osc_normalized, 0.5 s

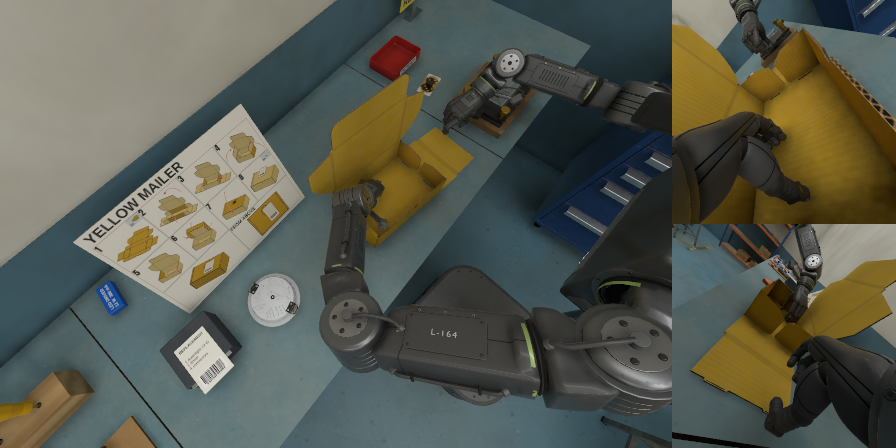R 500 -211 52, 4 17 -98, 18 97 18, 29, tips 13 11 90, 13 68 91, 6 36 62, -9 34 55, -18 33 49. L 510 107 15, 1 -2 -100, -29 96 -2, 65, tips 13 0 105, 17 -77 105, 3 -78 105, -10 -77 102, -23 -79 90. Base. Camera 287 425 800, 29 -24 -93, -69 -72 -3

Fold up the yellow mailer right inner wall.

[-0.003, -0.008, -0.010, -0.003, 0.006, 0.000, 0.29, 0.000, 0.000, 0.000, 0.000, 0.000, 0.000, 0.000, 0.000, 0.000, 0.000, 0.000, 0.000, 0.000, 0.000, 0.000, 0.006, -0.010, -0.015, 0.010, -0.003, 0.003, -0.30, -0.002, -0.015, -0.003, 0.000, 0.000, 0.000, 0.000, 0.000, 0.000, 0.000, 0.000, 0.000, 0.000, 0.000, 0.000, 0.000, 0.000, 0.000]
